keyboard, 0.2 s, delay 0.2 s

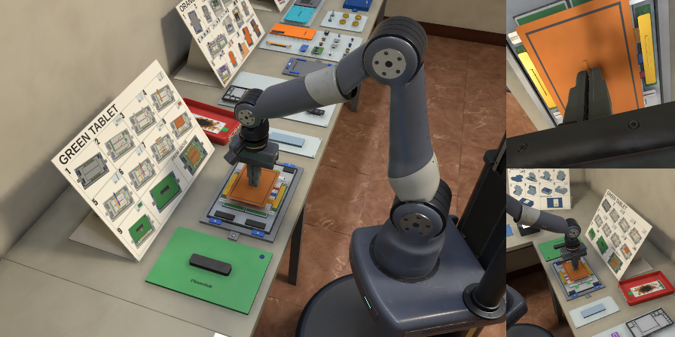R 2 840 863, 1 100 0, -94 1 34, 2. Camera 1673, 0 68 73, 100 0 0

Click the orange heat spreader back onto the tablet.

> d1 f10 x2
